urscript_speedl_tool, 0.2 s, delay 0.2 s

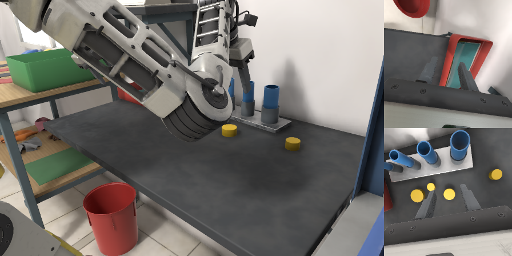R 103 204 708, 27 92 27, 72 -1 -70, 51. L -301 229 984, 33 88 34, 62 -47 63, 45. Base. Camera 335, -2 41 91, 100 4 0

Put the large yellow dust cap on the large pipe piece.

speedl(in_tool([-0.048, -0.002, 0.105, 0.00, 0.00, 0.00]), a=5) # right
rq_move(136) # right
speedl(in_tool([0.000, 0.000, 0.000, 0.00, 0.00, 0.00]), a=5) # left
rq_move(151) # left
set_base([0.000, 0.000, 0.00])
